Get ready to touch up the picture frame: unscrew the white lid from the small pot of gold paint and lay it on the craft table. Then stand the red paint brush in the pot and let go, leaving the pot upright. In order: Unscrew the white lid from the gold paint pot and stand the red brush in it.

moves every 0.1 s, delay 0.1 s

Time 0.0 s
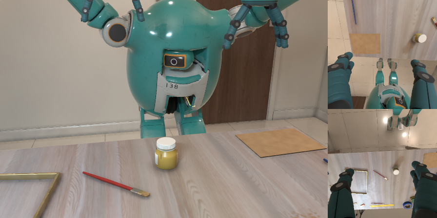C519 R466509460501600500598499519126t500425646i512574647m488574647e408465505 L556524442500600499402500481126t500575645i512426647m488426647e612479491

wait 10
R499500500
R497501499500501500500
R492501498499502499500
R487502498499504499500e489507504
R482505497499505498500e486510505
R479507496499506498500e483514505
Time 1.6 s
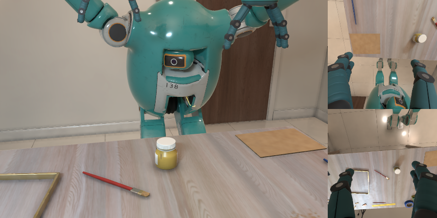C519 R462509459502600499599498515126t500425646i512574647m488574647e404468507 L556524441500600499402500481126t500575645i512426647m488426647e612479491

R477510495499506497500e480518503
R476513495500507497500e479522502
R478517495501506497500e479525499
R481521495501505497500e479529496
R485524494501504496500e481531493
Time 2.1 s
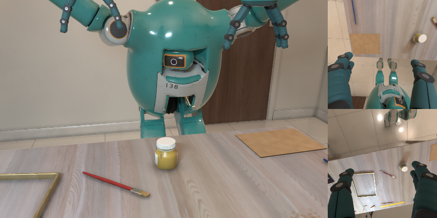C519 R450517457508600498600492504126t500425646i512574647m488574647e392481506 L556524442500600499402500481126t500575645i512426647m488426647e612479491

R490528494502503497500e484534488
R497529494503501498500e488534483
R504530494503499498500e493533479
R511530494502497499500e497532475
R516528495502495500500e502529472
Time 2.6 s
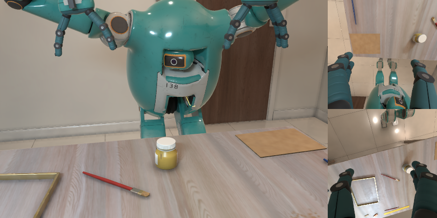C519 R448532453514599502599486501126t500425646i512574647m488574647e387499497 L556524441500600499402500481126t500575645i512426647m488426647e612479491

R523526495501492501500e508527466
R526524497500492502500e512522467
R526520498500492503500e514515470
R526516500499491504500e516511471
R525513500498491504500e517509473
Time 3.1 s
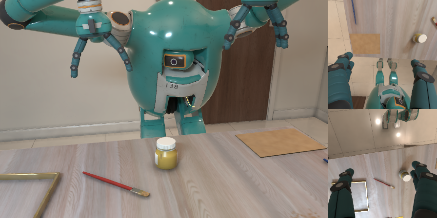C519 R461544452509599505598491515126t500425646i512574647m488574647e393509480 L556524442500600499402500481126t500575645i512426647m488426647e612479491

R522511501498492504500e517505477
R519508501498493503500e517501481
R516506501497494503500e513501485
R512504502498496502500e512501488
R508502501499497502500e509498492
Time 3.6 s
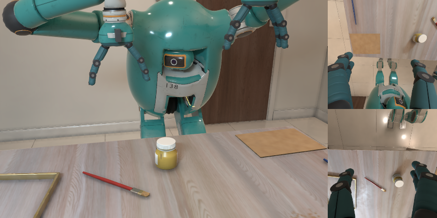C519 R471549452501600501596499528126t500425646i512574647m488574647e401511470 L556524442500600499402500481126t500575645i512426647m488426647e612479491

R504501500499498501500
R502501500
hold
hold
R506504493t500501500i500499500m500499500e506499495 L495509500498503503500t500498500i500502500m500502500
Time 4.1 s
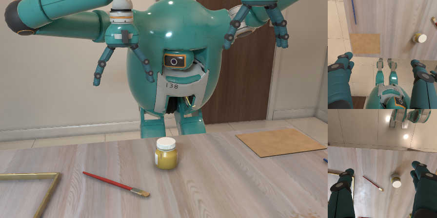C519 R473550452500600500595500530126t500425646i512574647m488574647e402511469 L556524442500600499402500481126t500575645i512426647m488426647e612479491

R513508486t500510500i500490500m500490500e512500489 L491519500495506506500t500490500i500510500m500510500
R519511479t500512500i500488500m500488500e518504483 L488526499492509508500t500488500i500512500m500512500
R522513474t500511500i500489500m500489500 L486528499490511510500t500489500i500511500m500511500
R527517469t500508499i500490499m500490499 L484530499487513512500t500492500i500511500m500511500
R530519467t500507500i500489500m500489500 L484531498485515513500t500494500i500511500m500511500
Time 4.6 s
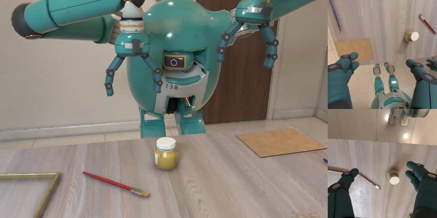C519 R484556440500600500595500530104t500438646i512560647m488560647e413514460 L549538441483597485401483500104t500561646i512440647m488440647e621487492

R530521467t500506500i500489500m500489500 L485532498484515513500t500494500i500509500m500509500e523521509
R529521467t500506500i500488500m500488500 L485530498483515512500t500494500i500504500m500504500
R525520471t500507499i500489496m500489496 L484528498482515512500t500497500i500499500m500499500
R521520475t500508499i500489492m500489492 L484529497481514511500t500496501i500507500m500507500
R516515481t500508500i500493494m500493494 L485527497479513511500t500501500i500502500m500502500
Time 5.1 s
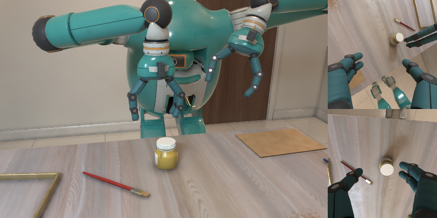C519 R498567424499600501595500530076t500449645i512542644m488542644e429521451 L540553439456582464412468535090t500555646i512448647m488448647e631500496

R512512487t500508497i500495493m500495493 L485527497478513510500t500499500i500501500m500501500
R507506493t500509494i500497495m500497495 L485527496478512509500t500485499i500509500m500509500
Rt500509490 L484528495478511509500t500497499i500499500m500499500
Rt500506499i500497498m500497498 L482528496477510508500t500494500i500504500m500504500
Rt500508503i500493498m500493498 L481528495476509508500t500506500i500495500m500495500
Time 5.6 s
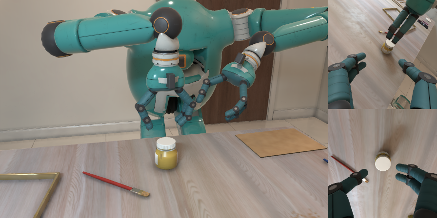C519 R501570421500600500595500530057t500462638i512536636m488536636e433523450 L530567437435555448428476565078t500548646i512453647m488453647e636521498

Rt500499501i500501500m500501500 L481528494476508507500t500504500
Rt500501496i500501500m500501500 L480530494477506507500e491584515
Rt500504496i500499500m500499500 L480528494479504506500e483590523
R500501500t500500495i500502500m500502500 L482527493482503505500e477583527
L485522493488501503500e477558520
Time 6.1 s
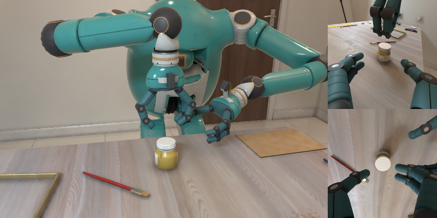C519 R501570421500600500595500530050t500466637i512533635m488533635e433523450 L519581434423525441438497578084t500551646i512450647m488450647e629562506

Rt500497498 L488518494494500501500e481535511
L492510497e488518505
hold
hold
hold
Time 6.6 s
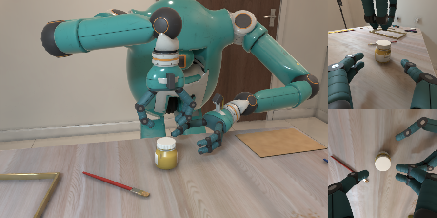C519 R501570421500600500595500530056t500463635i512536635m488536635e433523450 L516586432423521439438500578084t500551646i512450647m488450647e624571509

R500510500t500501499i500499499m500499499 L492503493t500494500i500503500m500503500
R500521500 L483507487t500493500i500510500m500510500e481511491
R501528500 L477509483e473516490
R501527500 L476509482t500498500i500504500m500504500e471516491
R501523500 L479508484i500503500m500503500e473512491
